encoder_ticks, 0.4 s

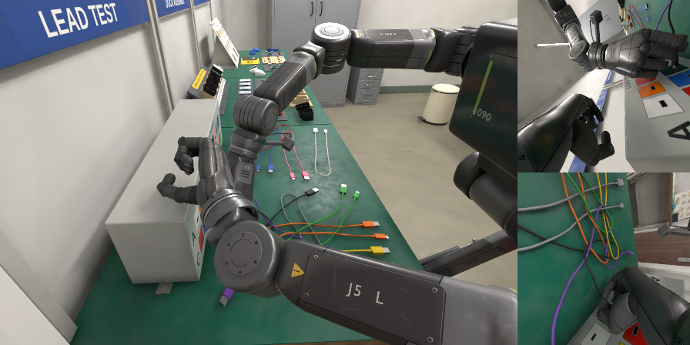R joints 99 11 -109 66 98 -41 -61, 641 17 27, 56 -17 -81, -16 94 -31, 0, tips 18 41 108, 19 53 109, 6 45 62, -10 43 56, -22 42 51. L joints 87 40 -93 71 28 34 -16, 701 103 202, 90 -42 -6, 39 87 -32, 9, tips 18 -30 107, 18 -64 108, 6 -44 74, -10 -41 66, -21 -39 59. Torso joints 222. Base. Camera 569 463 431, -2 -83 -56, -100 4 -2
3171,2172,813,2797,3159,1585,1356,0,18,41,108,19,53,109,6,45,62,-10,43,56,-22,42,51,3038,2501,993,2855,2372,2438,1863,9,18,-30,107,18,-64,108,6,-44,74,-10,-41,66,-21,-39,59,222,0,0,2048

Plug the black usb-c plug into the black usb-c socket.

3167,2168,817,2784,3163,1582,1345,1,20,58,96,23,36,97,6,45,63,-10,43,55,-22,42,51,3038,2501,993,2854,2372,2439,1864,9,18,-30,106,18,-63,107,6,-44,74,-10,-41,65,-21,-39,59,222,0,0,2048
